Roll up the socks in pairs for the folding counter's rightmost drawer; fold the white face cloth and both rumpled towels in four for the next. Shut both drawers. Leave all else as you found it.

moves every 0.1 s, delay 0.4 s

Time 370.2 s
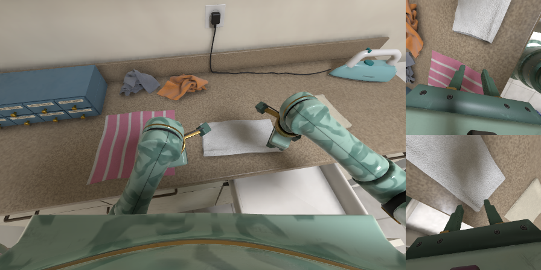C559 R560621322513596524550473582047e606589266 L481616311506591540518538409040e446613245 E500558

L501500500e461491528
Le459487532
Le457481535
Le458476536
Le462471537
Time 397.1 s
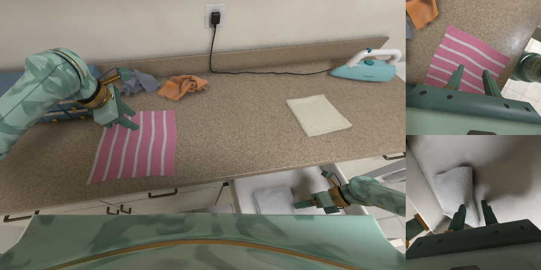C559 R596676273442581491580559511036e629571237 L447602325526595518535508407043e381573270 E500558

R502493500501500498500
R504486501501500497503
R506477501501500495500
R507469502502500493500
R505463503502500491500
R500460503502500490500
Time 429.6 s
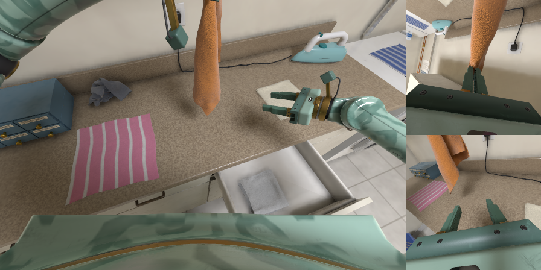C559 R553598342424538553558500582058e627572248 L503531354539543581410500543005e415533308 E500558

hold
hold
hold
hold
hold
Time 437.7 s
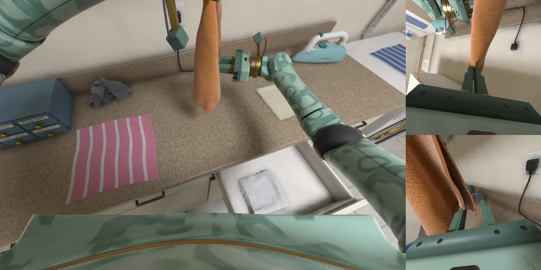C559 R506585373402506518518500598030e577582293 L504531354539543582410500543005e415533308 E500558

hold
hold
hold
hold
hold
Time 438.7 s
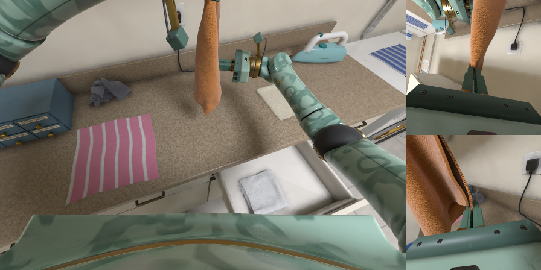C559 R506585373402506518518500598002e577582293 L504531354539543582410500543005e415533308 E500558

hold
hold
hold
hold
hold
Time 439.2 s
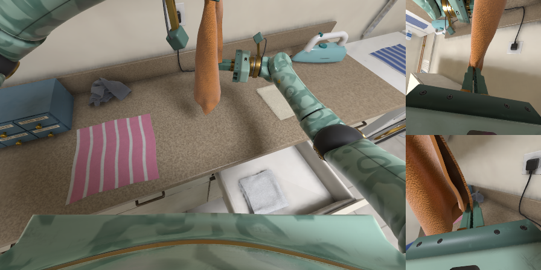C559 R506585373402506518518500598002e577582293 L504531354539543582410500543005e415533308 E500558

hold
hold
hold
hold
hold
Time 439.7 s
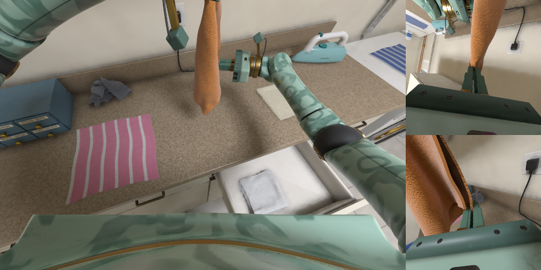C559 R506585373402506518518500598002e577582293 L504531354539543582410500543005e415533308 E500558

hold
hold
hold
hold
hold
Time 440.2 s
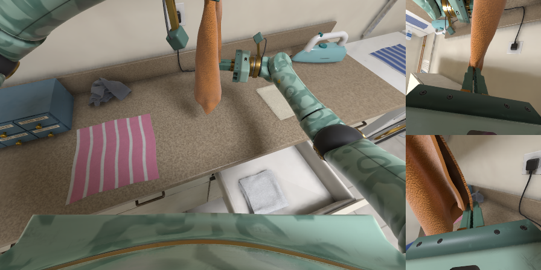C559 R506585373402506518518500598002e577582293 L504531354539543582410500543005e415533308 E500558

hold
hold
hold
hold
hold
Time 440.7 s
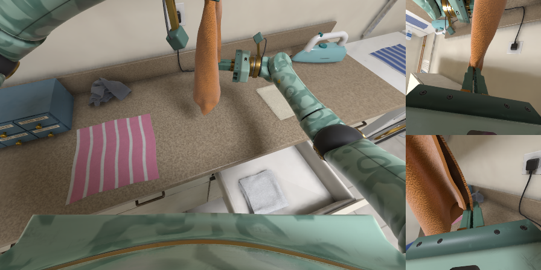C559 R506585373402506518518500598002e577582293 L504531354539543582410500543005e415533308 E500558

hold
hold
hold
hold
hold
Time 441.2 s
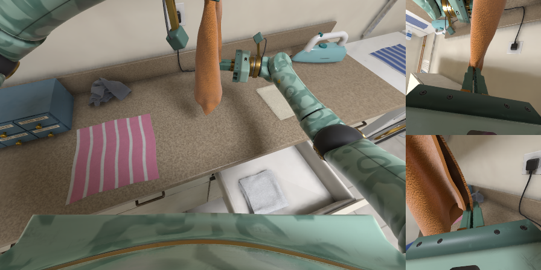C559 R506585373402506518518500598002e577582293 L504531354539543582410500543005e415533308 E500558

hold
hold
hold
hold
hold
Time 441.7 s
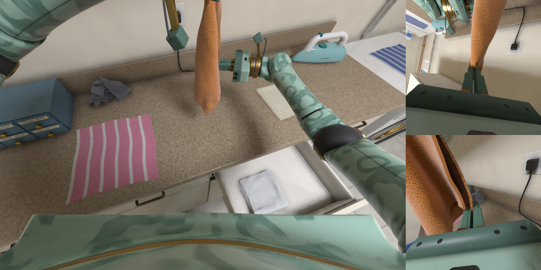C559 R506585373402506518518500598002e577582293 L504531354539543582410500543005e415533308 E500558

hold
hold
hold
R501499500501500499500 L499500500499498498500
R502498501501500498500 L497501501497496496500
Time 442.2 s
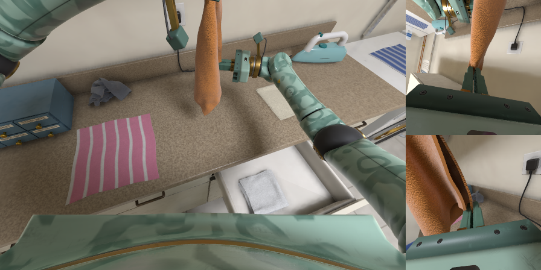C559 R506585373402506518518500598002e577582293 L504531354539543582410500543005e415533308 E500558

R504498502501500496500 L496501501495494493500
R505498503502500494500 L494501502494493490500
R507497503502501493500 L493501502493492489500
R507497503502501492500 L493502502492491488500
R508496503503501492500 L493502502492490488500
R507497503503500492500 L493502503492490488500
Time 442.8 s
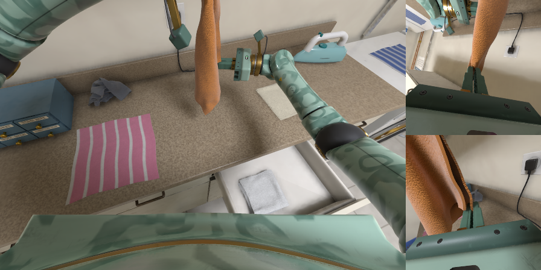C559 R507585374402511518518497598002e579580294 L502532355537544582407511535005e415534308 E500558

R507497504502500492500 L493502503492490487500
R507497504502501492500 L493502502492490487500
R507497503503501492500 L492502502493490488500
R507496503503501492500 L493503503493490488500
R506496503503500492500 L493503503493490488500
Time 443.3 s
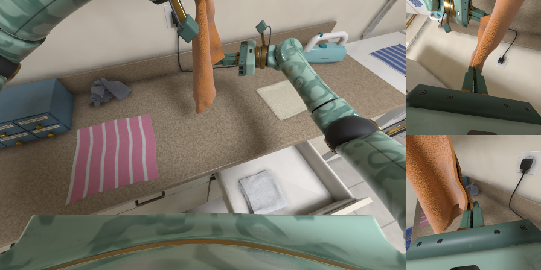C559 R511584376405523520518491598002e583576296 L498533356533549581408536516005e414535308 E500558

R506497503502500492500 L493504503493490488500
R507496503502501493500 L493504503493489488500
R507496503503501493500 L494504503493489488500
R506496503503501492500 L494504503493489488500
R506496502503500492500 L494504503493490488500
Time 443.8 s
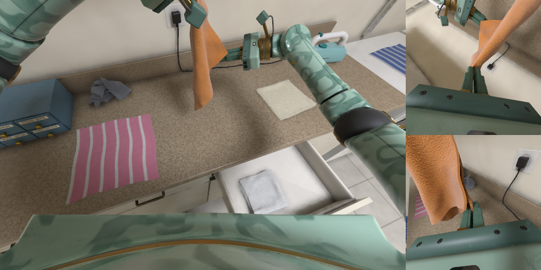C559 R515582378409536522517485597002e586571297 L495535358529552580417556493005e413536307 E500558

R506496502502501492500 L494504503493490488500
R506496503502501492500 L494504503493489488500
R506496503502500492500 L494505503494488488500e500506500
R505496502503500492500 L494505504494488488500
R505497502503501492500 L494506504494489488500
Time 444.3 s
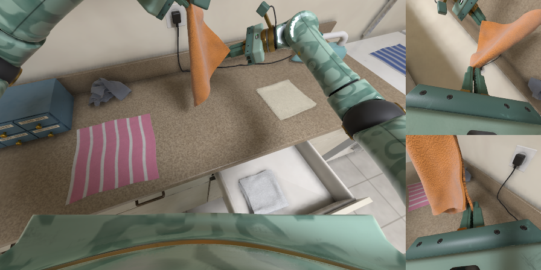C559 R518580380415547525516478596002e588567299 L491537360526557578435570470005e413537307 E500558

R505496502503501493500 L495505503494489489500
R506496502502501493500 L495505503494488489500
R506496502502500492500 L495505503494488488500
R505496502502500492500 L494506504494488488500
R505496503503501492500 L494507504494488488500
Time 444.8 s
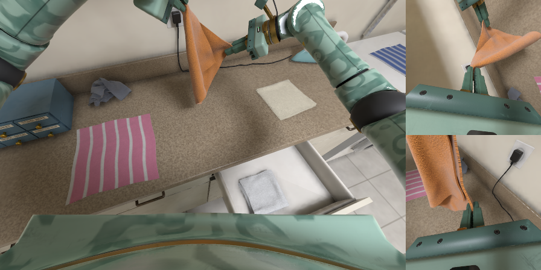C559 R521579381423557528514472595002e589562300 L488540362522561576459577451005e413539307 E500558

R505496502503501492500 L495507504494488489500
R505497502503500492500 L496507503494488489500
R504496502502500493500 L496507503495488489500
R504497502502501493500 L495507504495487489500
R504497502502501492500 L495507505495487489500
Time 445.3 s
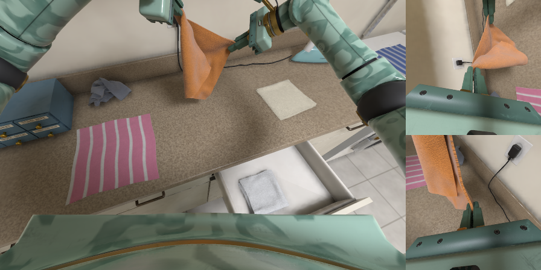C559 R524577383432566531511467594002e590558301 L486544365519565574488576436005e413540307 E500558

R505497502503501492500e502489502 L496507504495487489500
R504496501503500492500 L496508503495488489500
R504496501503500493500 L495508504495488489500
R503496501502500493500 L495508504495487489500
R504497502502501492500 L496508504495487489500
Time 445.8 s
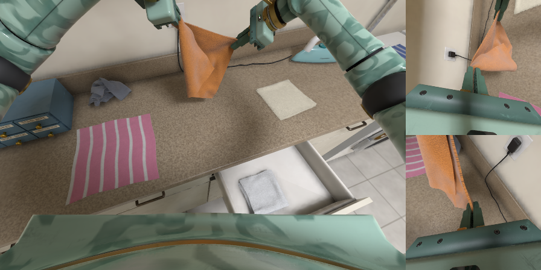C559 R526576384442574535507462592002e590553303 L484548367515568571519569430005e413542307 E500558

R504497502502501492500 L497508504496487490500
R503496501503500492500 L497508504496486490500
R503497501503500492500 L496509504496486490500
R503497501502501493500 L496509504496487490500
R504496502502501493500 L497509504496487489500
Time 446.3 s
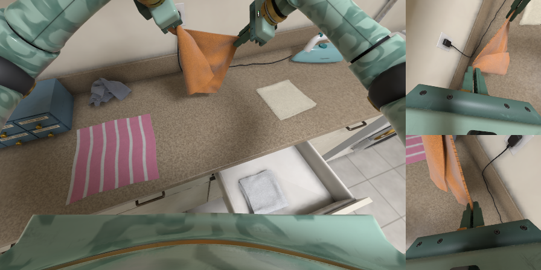C559 R528574385453579538503458591002e589549304 L481553369513572568547556432005e414544307 E500558

R504497501502501492500 L497509504496486489500
R503497501503500492500 L497510505496486490500
R502496501503500492500 L497509505496486490500
R502497501502500492500 L497509505496486490500
R502497501502501492500 L497510504496486490500
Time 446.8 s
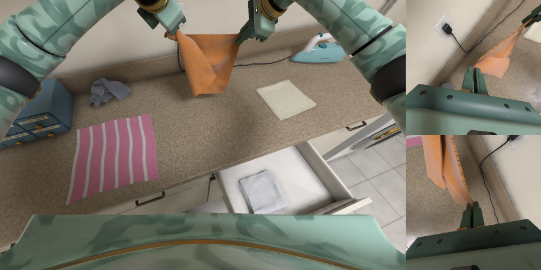C559 R530573386464584542498455589002e588546305 L480558372510575565572539443005e415546307 E500558

R502496501503501493500 L498511504496486491500
R502496501503501493500 L498510504496486491500
R503497501502500492500 L498509505497486491500
R502497501502500492500 L498510505497486490500
R501497500502500493500 L498510505497486491500
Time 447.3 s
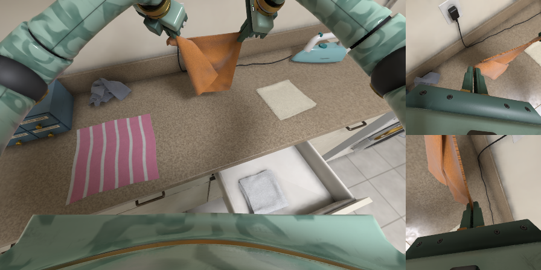C559 R532571387477586546492452587002e586543306 L478563375507578562590521462005e417548307 E500558

R501497500502500494500 L498508504497488492500
R502497500502500495500 L499506502498491494500
R502498500501501496500 L500504501498493495500
L500502501
R500499500501500499500
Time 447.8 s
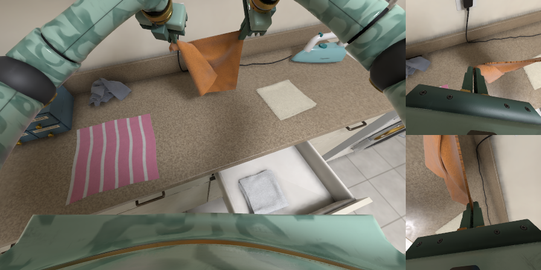C559 R533570388488587548486450586002e584540307 L477569378505581558599505485005e419550308 E500558

hold
hold
hold
hold
hold
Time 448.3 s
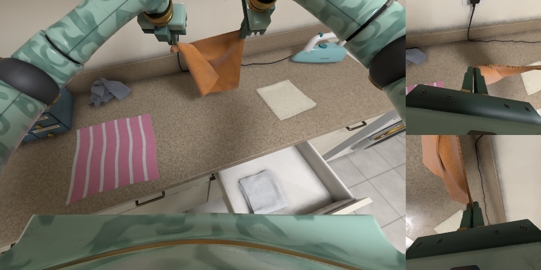C559 R533570388491586550485449585002e583540307 L477570378505582557600500491005e419550308 E500558

hold
hold
hold
hold
hold
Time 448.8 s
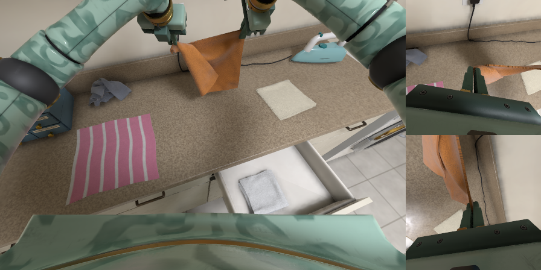C559 R533570388491586550485449585002e583540307 L477570378505582557600500491005e419550308 E500558

hold
hold
hold
hold
hold
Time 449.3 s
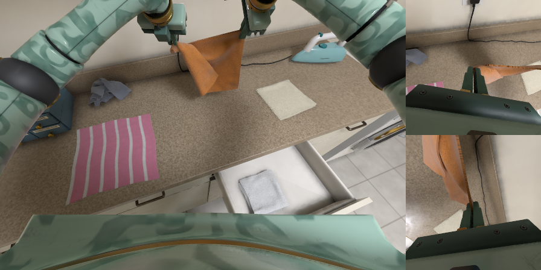C559 R533570388491586550485449585002e583540307 L477570378505582557600500491005e419550308 E500558

hold
hold
hold
hold
hold
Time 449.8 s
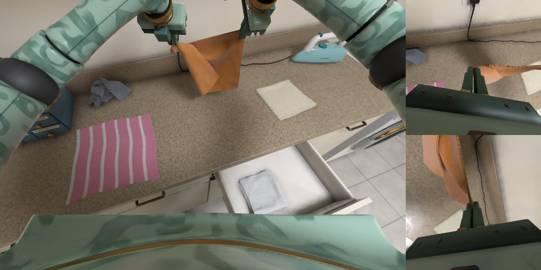C559 R533570388491586550485449585002e583540307 L477570378505582557600500491005e419550308 E500558

L500499499500502502500
L500499499501505503500
L500499499501509506500
L499500499501512508500
L499500499501514509495
L500500499501515510500
L500499499501515510500
L500499500501515511500
L499500500501516511500
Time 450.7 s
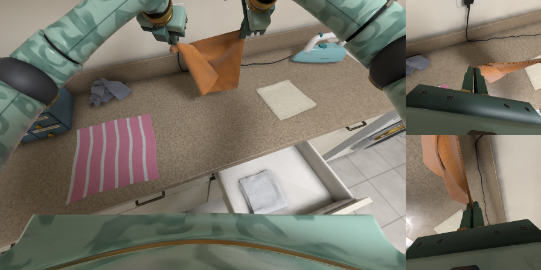C559 R533570388491586550485449585002e583540307 L477570378506582557597510477005e418550308 E500558

L499500499501516510500
L499499499501516510500
L500499499501515511500
L500499499501515511500
L500499499502516510500
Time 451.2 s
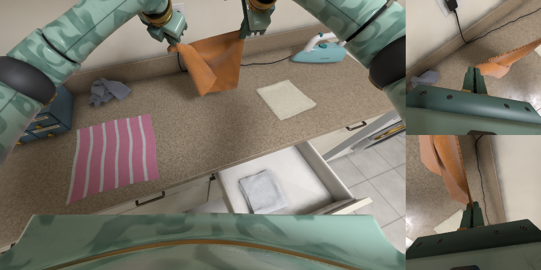C559 R533570388491586550485449585002e583540307 L477570378507582557583527452003e417550307 E500558

L499499499502516510500
L499500499501515510500
L500500500501515511500
L500499500501516511500
L500499499502516511500
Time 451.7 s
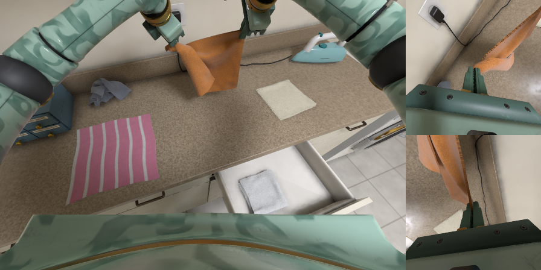C559 R533570388491586550485449585002e583540307 L477570378508582557560542432003e416549307 E500558

L499499499502515510500
L499500499502515510500
L500499499501516511500
L500499499501516511500
L500499499502516511500
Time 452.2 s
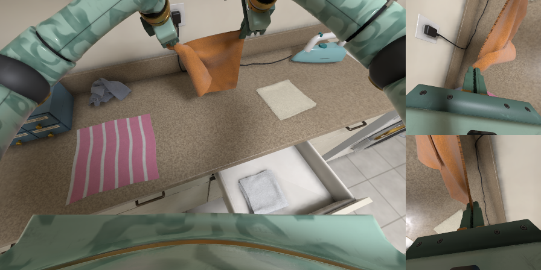C559 R533570388491586550485449585002e583540307 L477570378508582557530553420003e416548307 E500558

L499500499502515510500
L499500499502515510500
L499499500501516510500
L500499500502516511500
L500499499502515511500
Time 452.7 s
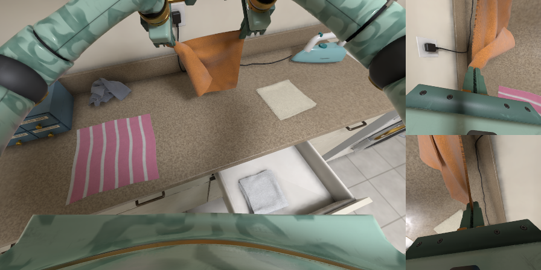C559 R533570388491586550485449585002e583540307 L477570378509582557496558418003e415548307 E500558

L500500499502515510500
L500499499502516510500
L499499499502516510500
L500499499502515510500
L500500499502515510500
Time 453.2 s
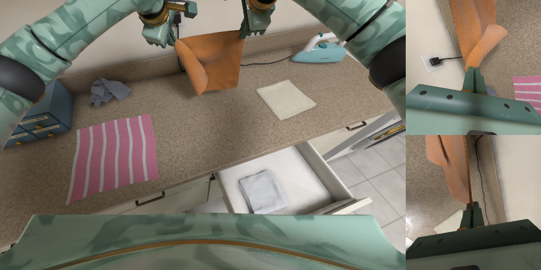C559 R533570388491586550485449585002e583540307 L476570378510582557464556426003e415547307 E500558

L500500499502516511500
L500499500502516511500
L500499500502516510500
L500499499502516510500
L499499499502515510500
